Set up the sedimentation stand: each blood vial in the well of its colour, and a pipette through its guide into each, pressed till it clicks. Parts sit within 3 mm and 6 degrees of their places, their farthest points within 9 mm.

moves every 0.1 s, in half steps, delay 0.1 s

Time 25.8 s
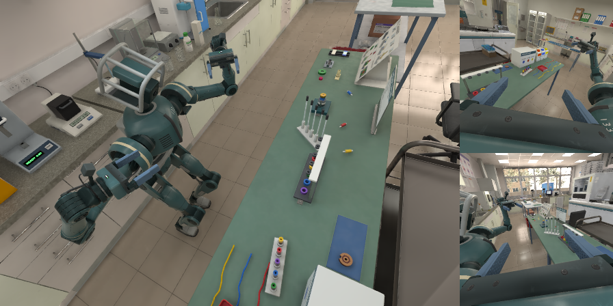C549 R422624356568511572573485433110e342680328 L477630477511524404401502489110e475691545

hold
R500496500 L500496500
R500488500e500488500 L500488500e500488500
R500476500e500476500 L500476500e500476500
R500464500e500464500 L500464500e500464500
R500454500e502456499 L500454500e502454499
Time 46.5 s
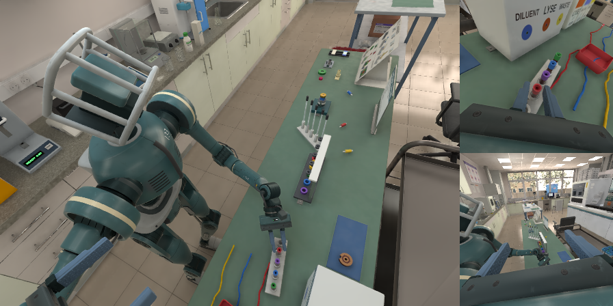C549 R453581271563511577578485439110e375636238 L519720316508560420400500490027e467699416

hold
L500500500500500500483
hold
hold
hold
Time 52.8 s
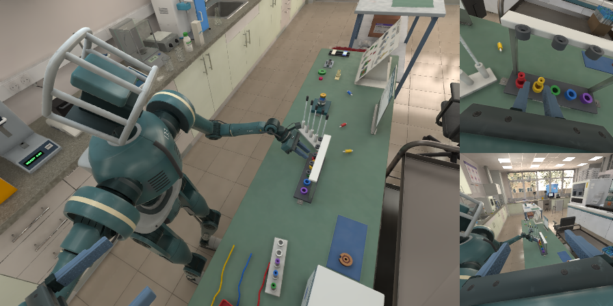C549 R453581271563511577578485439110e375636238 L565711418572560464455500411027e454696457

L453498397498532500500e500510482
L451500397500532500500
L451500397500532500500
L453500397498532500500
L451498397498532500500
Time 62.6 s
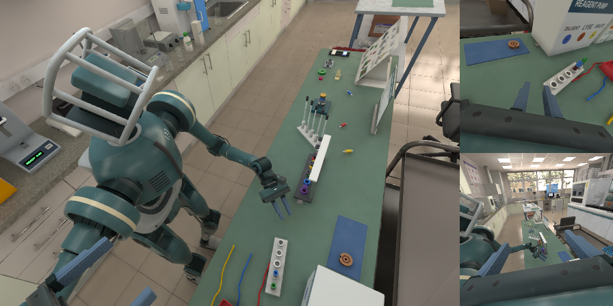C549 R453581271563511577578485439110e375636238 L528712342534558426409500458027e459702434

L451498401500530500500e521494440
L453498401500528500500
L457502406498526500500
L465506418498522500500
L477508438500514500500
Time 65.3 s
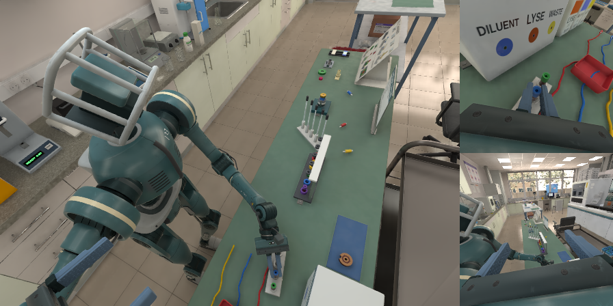C549 R453581271563511577578485439110e375636238 L514721296508557418400499490015e467696402

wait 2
L500484500
L500462500e502498496
L502440506
L506428516500496500500
L521442548500488500500
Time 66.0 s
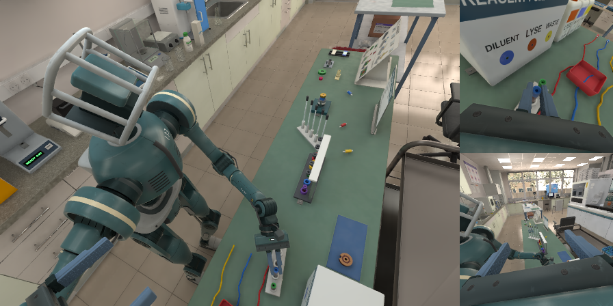C549 R453581271563511577578485439110e375636238 L514713296508557418400500490015e468695402

L533468578500482500500
L539490596500478500500
L539500600500476500500e479522564
L539504600500476500500e475520562
L539506600500476500500e477514562
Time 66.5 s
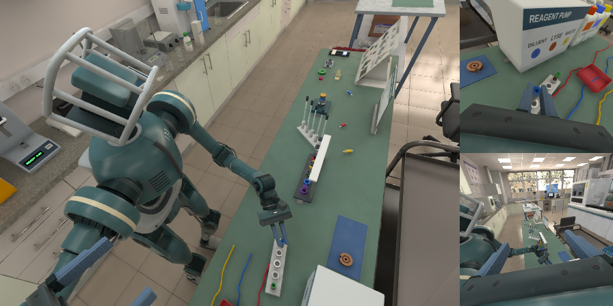C549 R453581271563511577578485439110e375636238 L522705317521557421404500474015e467699416

L541506600500476500500e479510560
L541506600500476500500
L541506600500476500500
L539506600500476500500
L539504600500476500500
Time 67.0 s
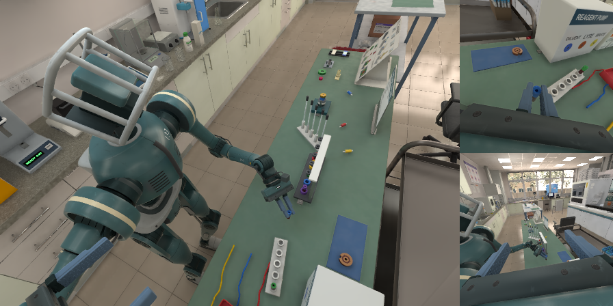C549 R453581271563511577578485439110e375636238 L534706347540557429413500451015e461701433

L541504600500476500500
L539506600500476500500
L539506602500474500500e476496538
L539504602502474500500e478496534
L541506600502476500500e484494532
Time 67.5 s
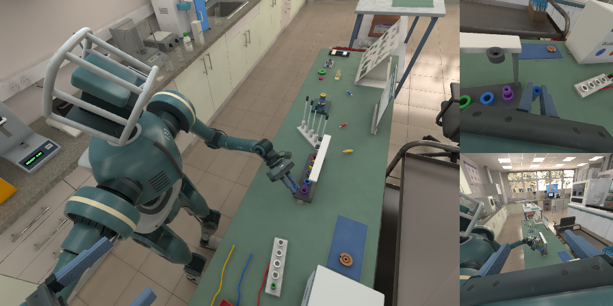C549 R453581271563511577578485439110e375636238 L544707374556557440427500432015e455700446

L545512589500478500500
L551516575500480500500
L552522543500486500500
L552524515500490500500
L540522498
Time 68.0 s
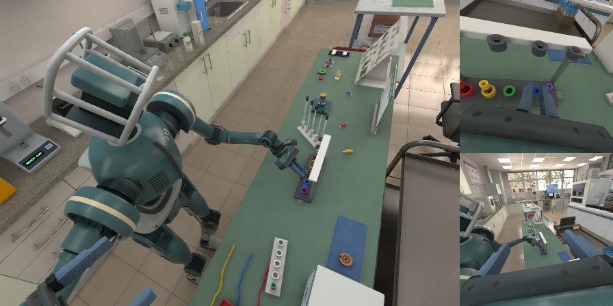C549 R453581271563511577578485439110e375636238 L557711393565557450439499421015e454699452

L526512492
L512506494
hold
hold
hold
hold
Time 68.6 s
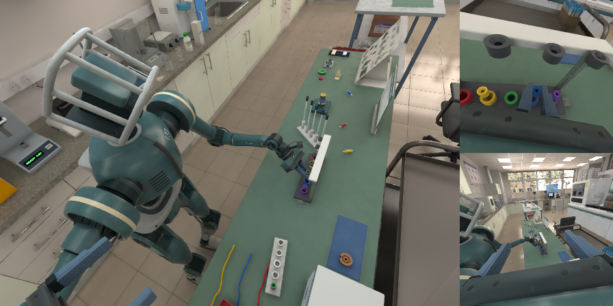C549 R453581271563511577578485439110e375636238 L562714392566557451440500420015e458698448

L502504498
L506510496
L506514496
L502516498
L498516500
L498516500
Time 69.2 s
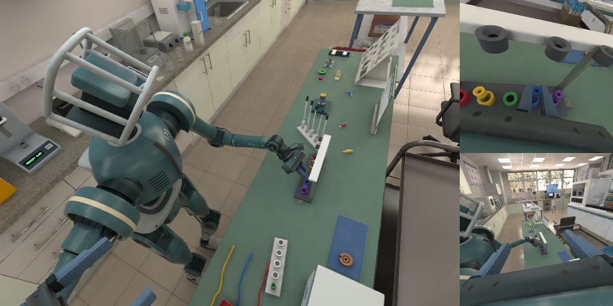C549 R453581271563511577578485439110e375636238 L563716391566557451440500420015e458699447

L500514500
L500512500
hold
L500502500
L500500500502500500500
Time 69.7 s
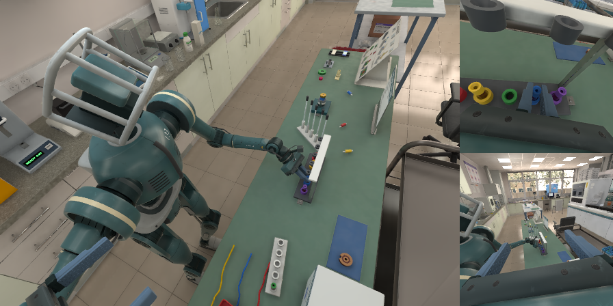C549 R453581271563511577578485439110e375636238 L563720391566557451440500420015e458699447

hold
hold
L500500500500500500512
hold
hold
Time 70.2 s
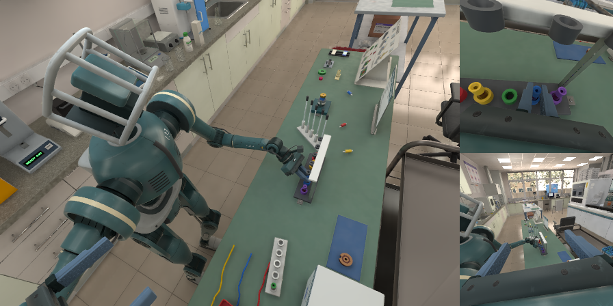C549 R453581271563511577578485439110e375636238 L563720391566558451440500420017e458699447

hold
L498498502
L488488510
L474478516
L452468511498504500500
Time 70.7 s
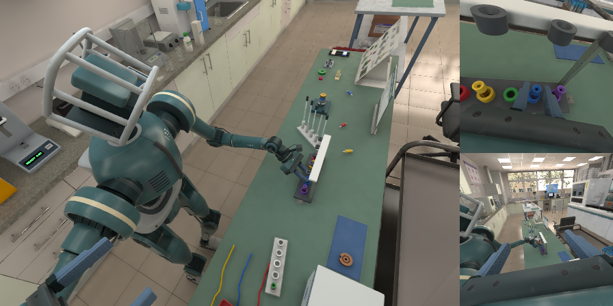C549 R453581271563511577578485439110e375636238 L562719392566558451440500420027e457699448

L438460495498510500500
L441472455500516500500
L451490419500522500500
L455500399500524500500e508512464
L455500397500526500500e510512458
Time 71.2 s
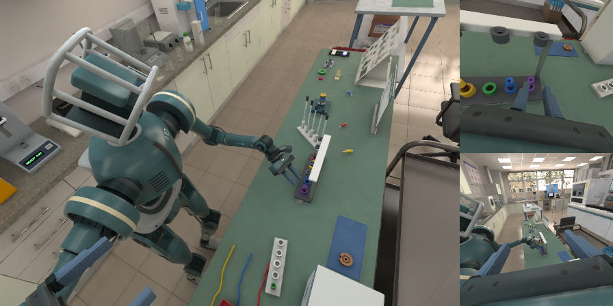C549 R453581271563511577578485439110e375636238 L547712382559557443430500428027e452700452

L455498397498526500500
L455498399498524500500
L455500401500524500500
L455500401500524500500
L455500401500524500500
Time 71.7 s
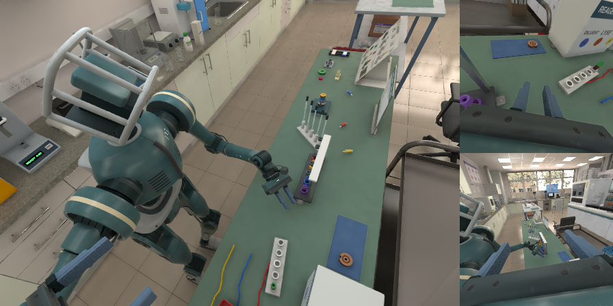C549 R453581271563511577578485439110e375636238 L535712354544557431416500446027e455702440

L455500401500526500500
L455498403498526500500
L455498403498524500500
L453500401500524500500e513498438
L453500401500524500500e513494434
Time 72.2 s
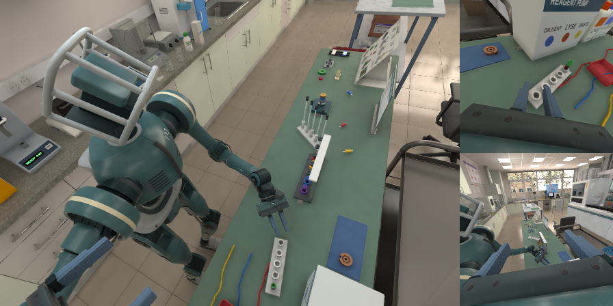C549 R453581271563511577578485439110e375636238 L522712327527557422406500467027e460702427

L455500403500524500500e515488436
L457500404500524500500e517484436
L461502414500520500500
L471506430498516500500
L483508452498510500500
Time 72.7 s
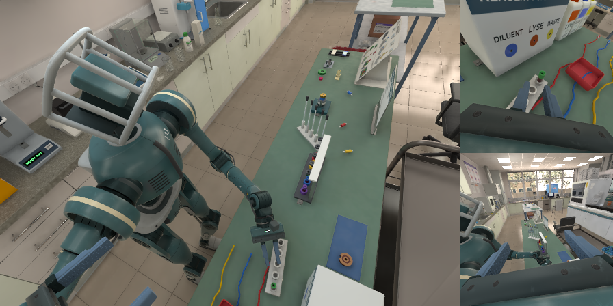C549 R453581271563511577578485439110e375636238 L512712303511557419401500486027e465699409

L494508472
L498504488
hold
hold
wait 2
L504512484
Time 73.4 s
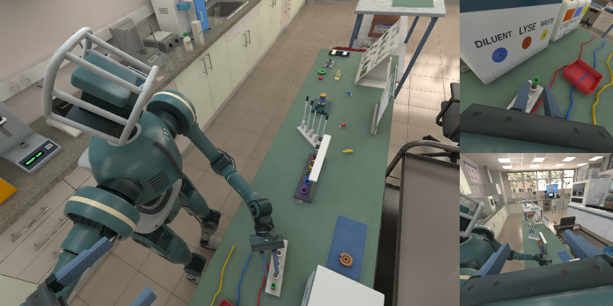C549 R453581271563511577578485439110e375636238 L510714296508556418400499490027e465697404

L506524468
L504526460
L504524464
L504518474
L502512484
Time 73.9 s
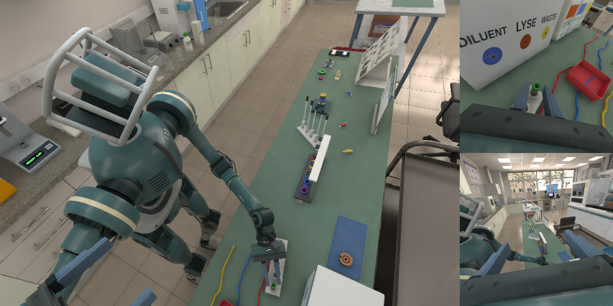C549 R453581271563511577578485439110e375636238 L511719289507556418400499490027e466695397

hold
hold
L500500500502500500484
hold
hold
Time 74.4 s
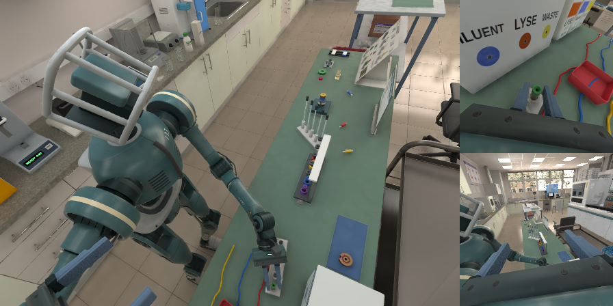C549 R453581271563511577578485439110e375636238 L511721287508556418400499490027e466694395

hold
hold
L500500500500500500494
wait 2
L500480500
L500458502
L504434510500498500500e506498504
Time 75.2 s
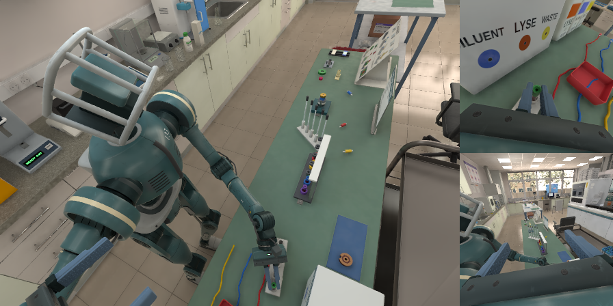C549 R453581271563511577578485439110e375636238 L511718287508557418400499490016e467693395

L510424522498494500500
L525444556498488500500
L537474588500482500500
L543494604500478500500
L543502604500478500500e483526570
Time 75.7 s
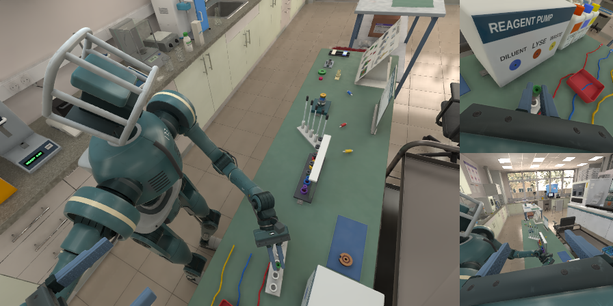C549 R453581271563511577578485439110e375636238 L517705301517556419402500480016e468696403

L543504604500478500500
L543504606500476500500
L543504608500476500500
L543504606500476500500
L543504606500478500500e479506558
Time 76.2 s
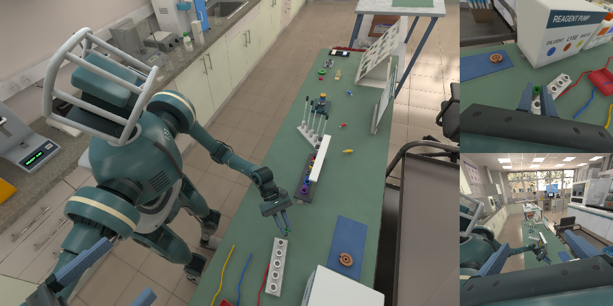C549 R453581271563511577578485439110e375636238 L528705330534556425409500459016e463701423

L543504606500478500500
L543504606500476500500
L543504606500476500500
L543506606500478500500
L543504608500476500500
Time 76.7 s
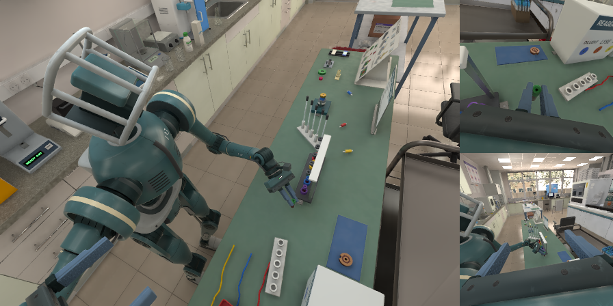C549 R453581271563511577578485439110e375636238 L540706359549556434420500440016e458701439

L541504608502476500500
L541504608502478500500e482492538
L543504608500476500500e484492534
L543506606500476500500e488490534
L547510599500478500500e496490528
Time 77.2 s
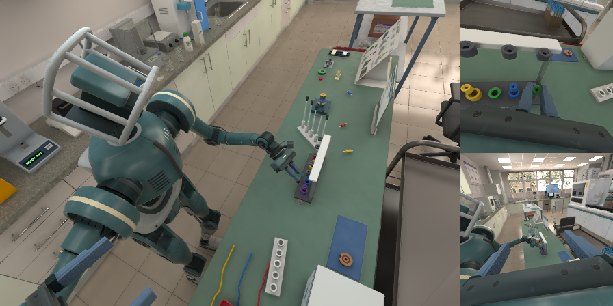C549 R453581271563511577578485439110e375636238 L551707388563556446435500424016e453699451

L551512585500480500500
L555520553502484500500
L556524523502490500500
L544522502
L528514494
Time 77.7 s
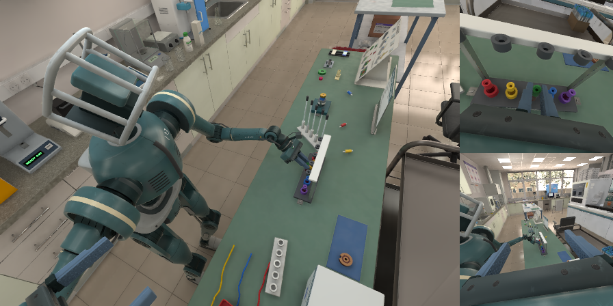C549 R453581271563511577578485439110e375636238 L565712404569557455446500416016e456697454

L512508494
L504502496
hold
hold
hold
L502506498
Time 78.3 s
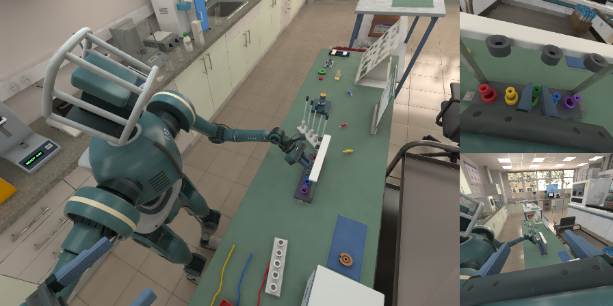C549 R453581271563511577578485439110e375636238 L568713403569557455446500416016e459696451

L506514498
L504516498498498500500
L502518500
L500518500500500500500
L500516500
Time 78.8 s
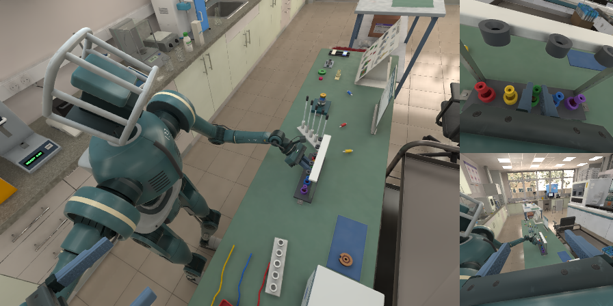C549 R453581271563511577578485439110e375636238 L569716403570556455447499415016e459697450

L500520500
L502514498
L500504498
hold
hold
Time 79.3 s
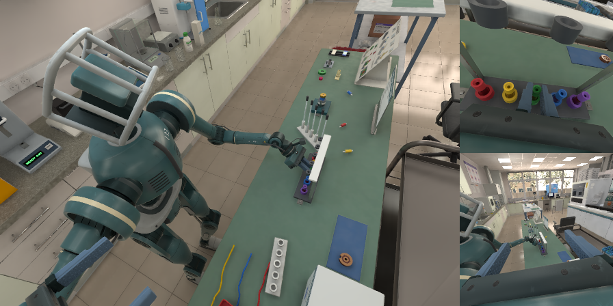C549 R453581271563511577578485439110e375636238 L568719403570556455446499416016e459697450

L500500500500500500511
hold
hold
hold
L498500502
L486490508
